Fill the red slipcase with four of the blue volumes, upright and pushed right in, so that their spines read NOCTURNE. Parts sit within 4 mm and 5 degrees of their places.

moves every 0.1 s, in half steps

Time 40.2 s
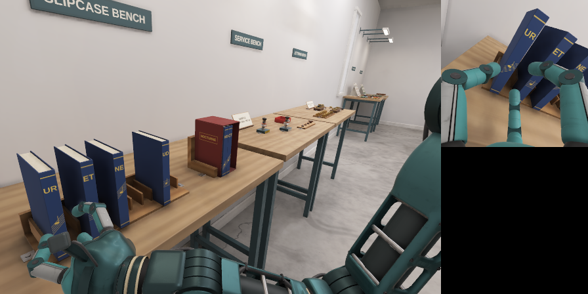C520 R435571328421500562562500579047t500468652i527516653m472516653e554589313

R489500513
R477500524
R468500533
R463500535
R462500533
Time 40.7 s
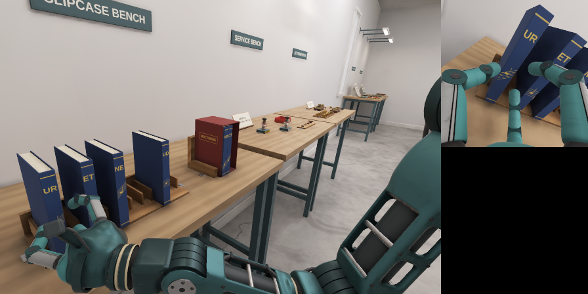C520 R429571334422500562562500578047t500468652i527516653m472516653e549587315

R465500527
R469500518
R475500506
R485498499
hold
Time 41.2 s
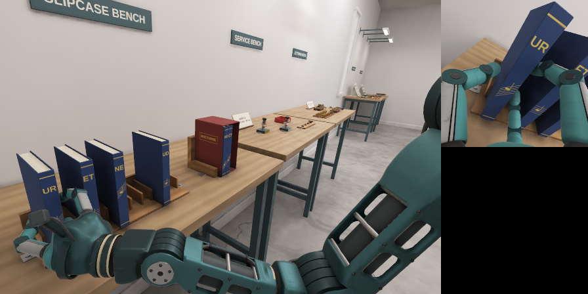C520 R421571338422500562562500578047t500468652i527516653m472516653e542584316

R500500500
R500500500
hold
Rt500509500i503502500m498501500
Rt500516500
Rt500522495m498501500
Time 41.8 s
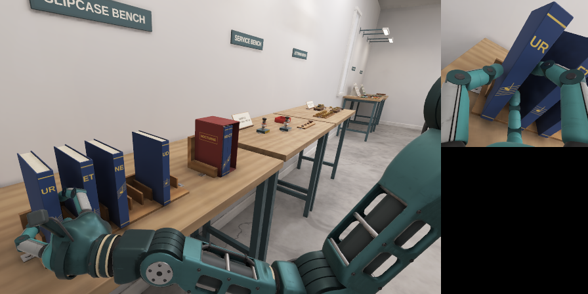C520 R421571338421500562562500579045t500476652i529517653m471517653e542584316

Rt500524492
Rt500525489
Rt500525489m499500500
Rt500525487i498499499m500500499
Ri496498499m501499499
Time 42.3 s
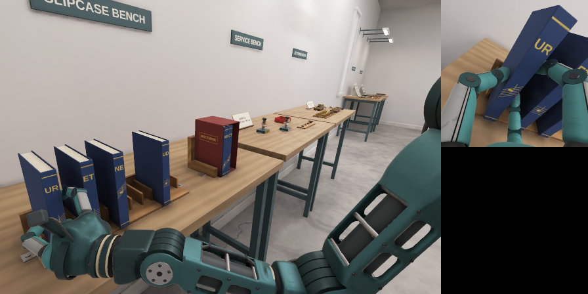C520 R421571338421500562562500579043t500484653i532518653m468519653e542584316

Rt500524487i495497498m503498498
Ri493496498m505497498
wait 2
R517494488501500503500
R538488472505500504500
R566488452505500504500
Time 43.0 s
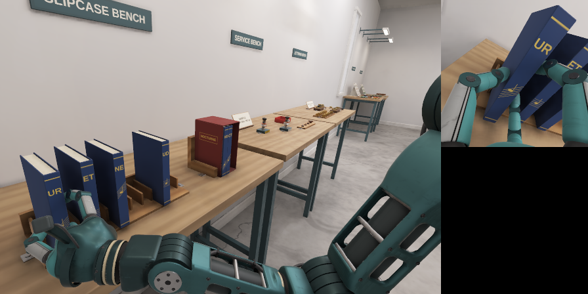C520 R426570334421498561561500579043t500484653i532518653m468518652e545586315

R583490438
R590494433
R590494437
R594496457
R596496484
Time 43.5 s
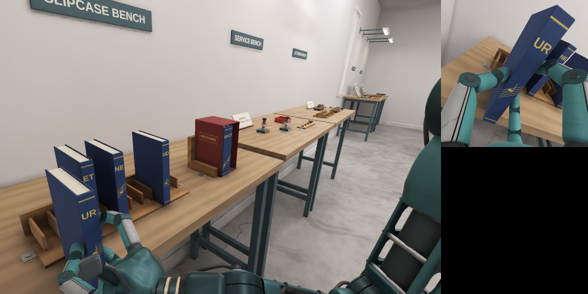C520 R451570319421498561561500579043t500484653i532518653m468518652e565592312

R588496529
R578496569
R571498588
R568498589
R566498588
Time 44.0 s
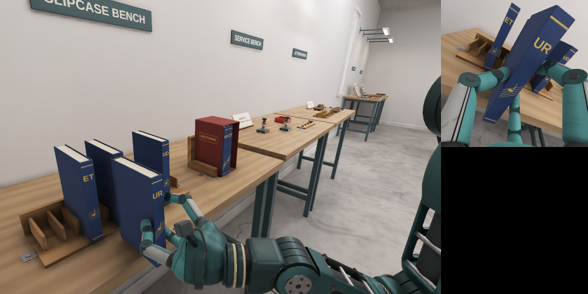C520 R471570337421498561561500579043t500484653i532518653m468518652e588593316

R567496586
R567498586
R566498588
R566498588
R567496586
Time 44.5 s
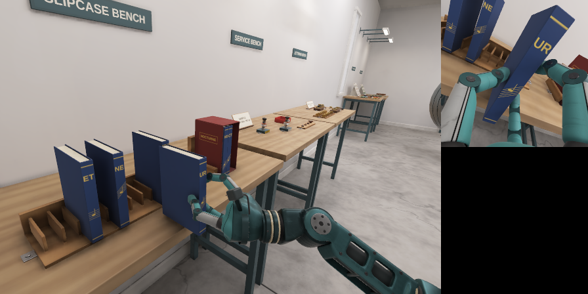C520 R489570361421498561561500579043t500484653i532518653m468518652e598591306

R569496587
R568496589
R567496590
R567498590
R568498589
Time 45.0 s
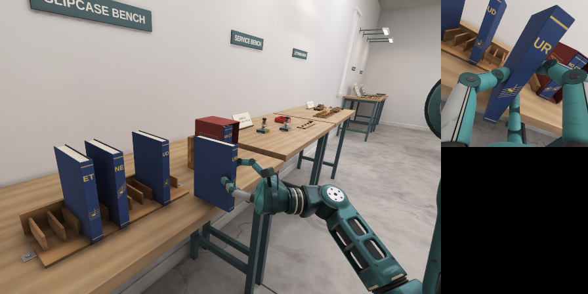C520 R507570384421497561561500579043t500484653i532518653m468518652e586592302

R568498589
R567498590
R567500590
R567500590
R567498590
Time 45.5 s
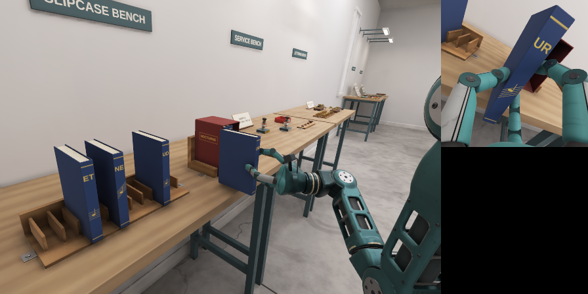C520 R526570407421497561561500579043t500484653i532518653m468518652e580593321

R565498587
R560500582
R549500568
R536498553
R517498533
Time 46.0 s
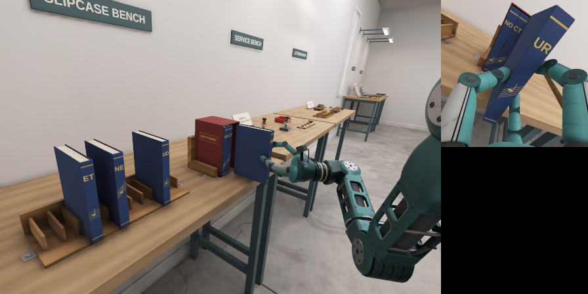C520 R539570426421497561561500579043t500484653i532518653m468518651e584590341

R502498514
R494498504
hold
R498498499
hold
hold
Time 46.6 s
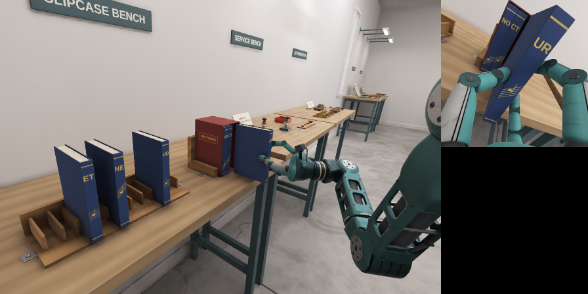C520 R538570427421497562562500579043t500484653i532518653m468518652e585589343

hold
hold
R502496496
hold
R502496496
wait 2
R497502501503498504500
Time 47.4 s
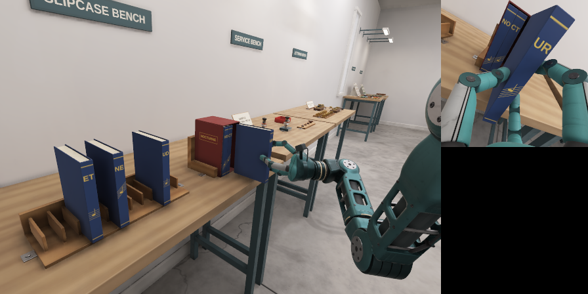C520 R539570427421498562562500579043t500484653i532518653m468518652e585589342

R496506505504496506500
R495506506
R495504506
R493500505
R488498506
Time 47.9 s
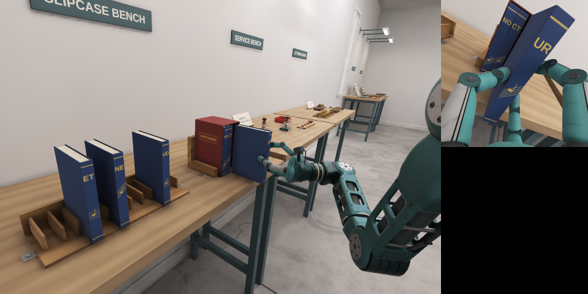C520 R537571428420495560560501580043t500484653i532518653m468518652e584589344

R484498510
R482498514
R478498518
R469498523
R460496527502498501500
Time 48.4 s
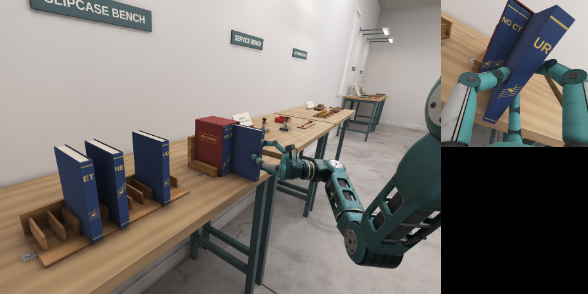C520 R532571432420495560560501580043t500484653i532518653m468518652e583587348

R456496532
R455498534
R455498529
R461498526
R470498521
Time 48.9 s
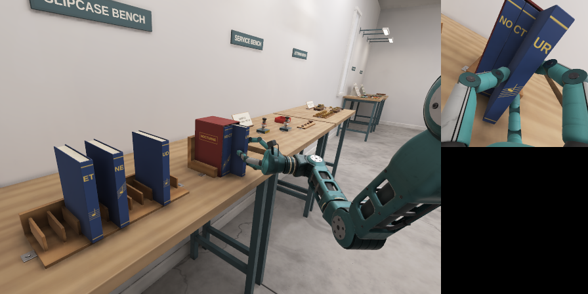C520 R519571441420495559559500580043t500484653i532518653m468518651e579584356

R480498515
R487498509
hold
hold
hold
hold
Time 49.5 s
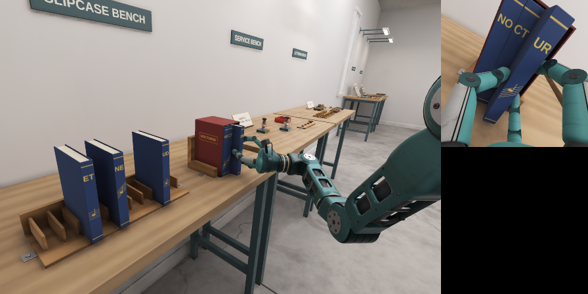C520 R516572444420495559560500580043t500484653i532518653m468518651e577582358

R501498498t500518491i499499500m501499501
Rt500506497i499500500m501500500
R500498500t500499500i501500500m499500500
Rt500499500
Rt500499500i502501500m498501500
Rt500499500i503501500m498501500
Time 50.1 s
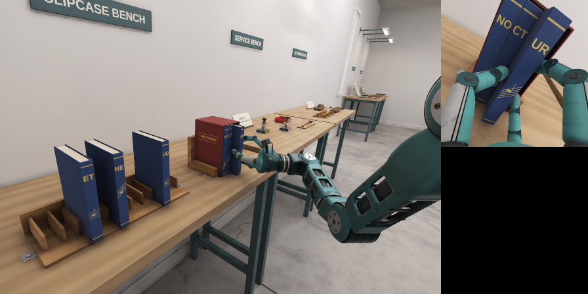C520 R516571444420494559560500580048t500481653i533519653m466520652e577582358

R500502500498500499500t500494499i506503500m495503500
Rt500481498i511506499m488507500
Rt500476499i512507499m487508500
Rt500482500i507504500m492505501
Rt500492500i501500500m498501500
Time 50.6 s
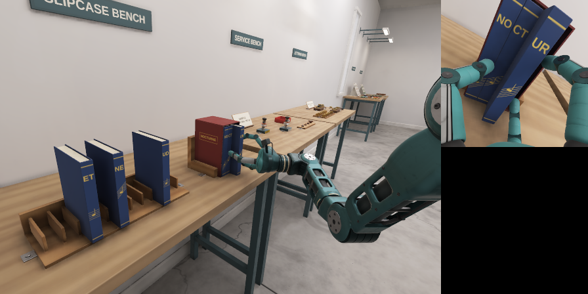C520 R516572444420495559560500580081t500458652i545526652m454527652e577582358

Ri497498500m502499500
Ri496497500m504498500
Ri496497500m504498500
Ri496497500m504498500
Ri496498500m504498500
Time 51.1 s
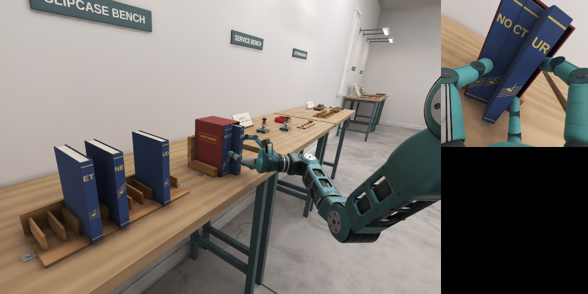C520 R516572444420495559560500580075t500456652i539523653m458524652e577582358

Rm504497500
Rm504498500
hold
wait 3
R503500499
R516498490
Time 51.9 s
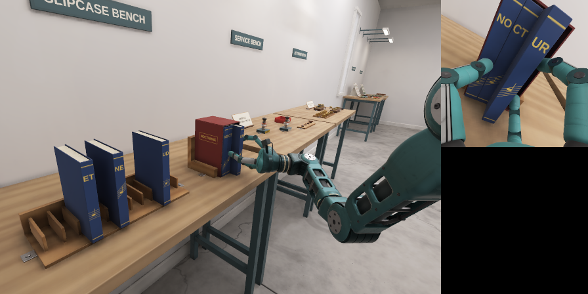C520 R517572444420495559560500580071t500456652i538522653m462522652e577582358

R528498478499500497500
R534498472497502496500
R532498471497504496500
R518498473497504496500
R500498478497502496500
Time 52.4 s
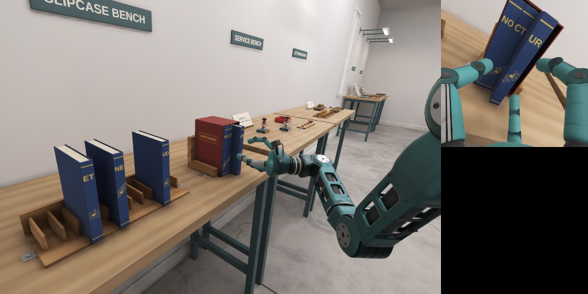C520 R524571437421499562562500579071t500456652i538522653m462522652e580586351

R487498480
R479500483
R475500497
R472500513
R463500526
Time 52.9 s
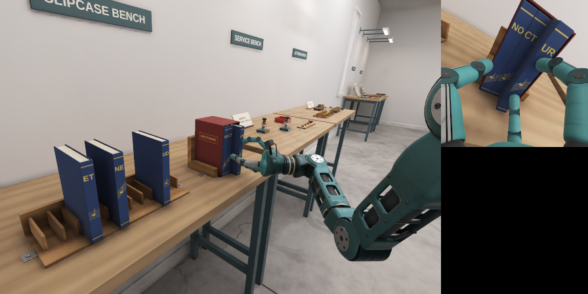C520 R517571436421500561561500579071t500456652i538522652m462522652e578586350

R457500535
R461500530
R473500520
R487500509
hold
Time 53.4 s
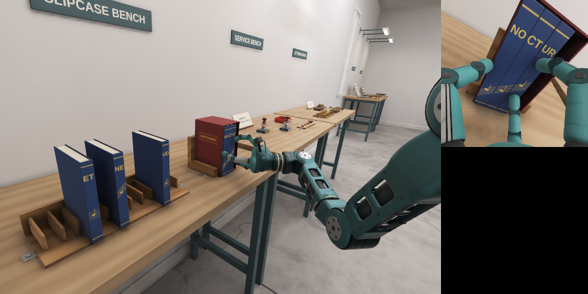C520 R511571441421500562562500579071t500456652i538522652m462522652e575584355

hold
R511500487t500505500i495497500m504497500
R526500466t500511500i491495500m509495500
R524500436t500508500i494496500m507496500
R509498413t500508498i489494497m511494497
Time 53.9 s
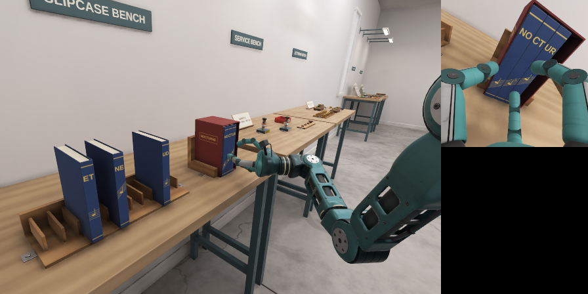C520 R514571432421500562562500579054t500465652i531518652m469518652e577587349

R478498407t500501500i499499500m501500500
R451498412t500501500i498499500m502499500
R439500415t500513496i484491494m515491494
R438500417t500500501i500500501m500500501
R439500415t500504500i494497499m506497499
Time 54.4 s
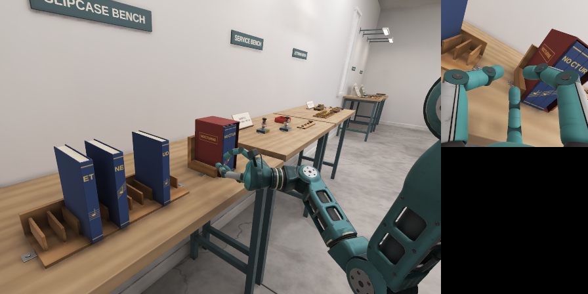C520 R501571408421500562562500579035t500472651i521512650m478513650e576592329

R439498415t500494503i508505504m493504504
R439498415i505503502
R439500415
R439500415
R439498415
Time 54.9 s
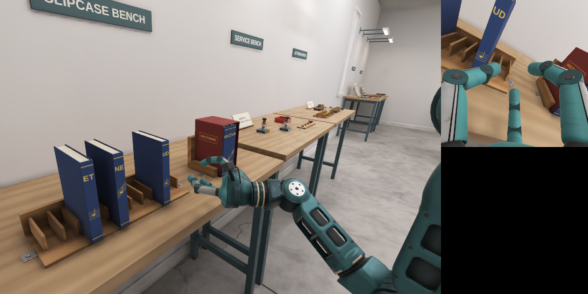C520 R484570385422500562562500578046t500468653i527516653m473515653e580593316

R438498417
R438500417
R439500415
R436500416
R432498420
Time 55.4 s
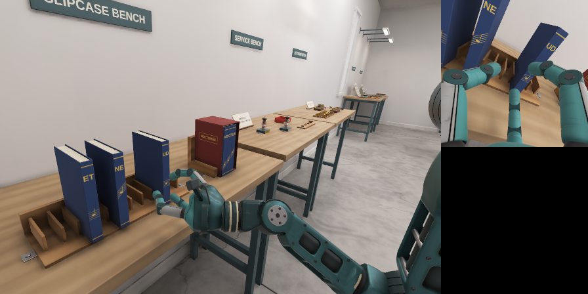C520 R467570363422500562562500578046t500468653i527516653m473516653e581593316

R430498428
R438500444
R450500460
R472500480
hold
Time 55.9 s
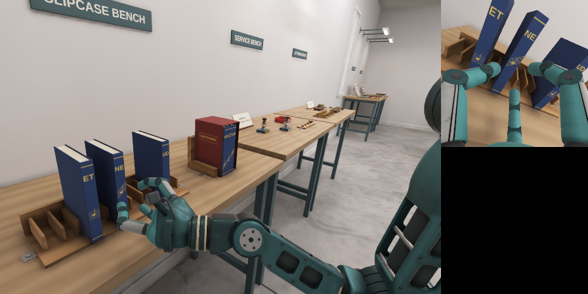C520 R455570352421500562562500579046t500468653i527516653m473516653e572593318

R500500500
hold
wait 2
R499500502
R501502503
hold
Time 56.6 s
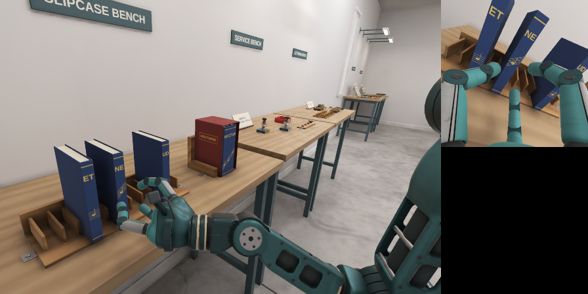C520 R455570352421500561561500579046t500468653i527516653m473516653e572593318

hold
hold
R487500514
R476498526
R467498535
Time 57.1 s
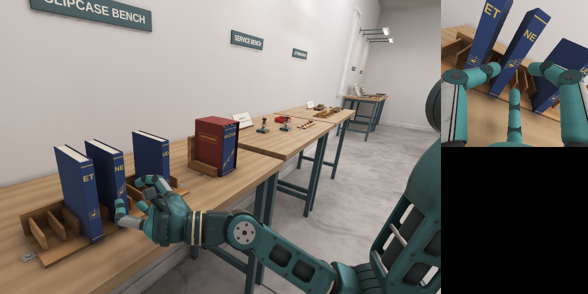C520 R452570356421500561561500579046t500468653i527516653m473516653e569593319

R463500535
R462500533
R465500527
R469500518
R475500506
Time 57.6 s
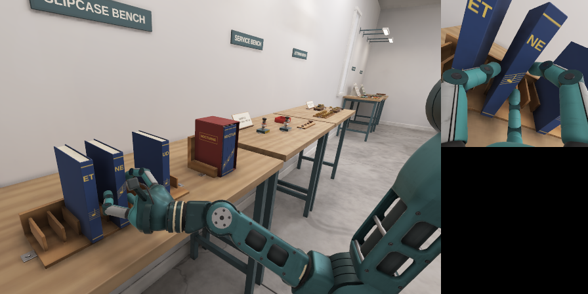C520 R443570363421500562562500579046t500468653i527516653m473516653e559591323

R485500499
hold
hold
Rm499500500
Rt500511500i503502500m498501500
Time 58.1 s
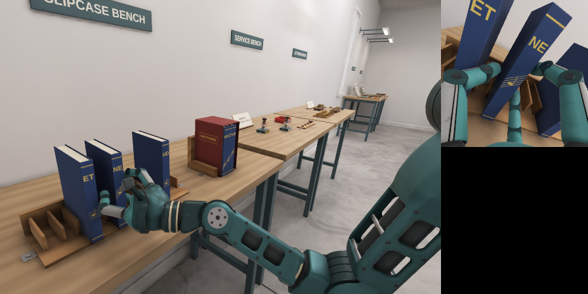C520 R441570363421500562561500579047t500468653i527516653m472516653e558590323

Rt500518499
Rt500523494
Rt500525490
Rt500526488
Rt500526487i500500499
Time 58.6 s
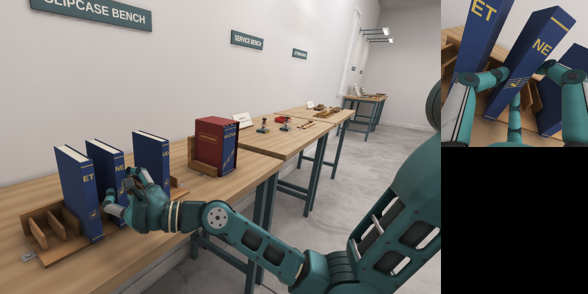C520 R441570363421500561561500579042t500483653i531518653m470518653e558590323

Rt500527485i499499498m502499499
Ri498499498m503498499
Ri496498498m505497499
Ri494497499m506496499
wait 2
R518494486504500502500
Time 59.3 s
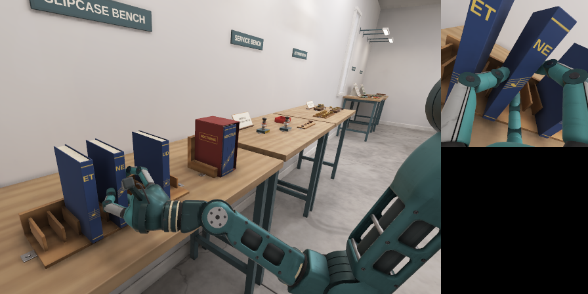C520 R441570363421500561561500579042t500484653i532518652m470518653e558590323

R537488469505500504500
R561488452
R581490439
R588492434
R589492436
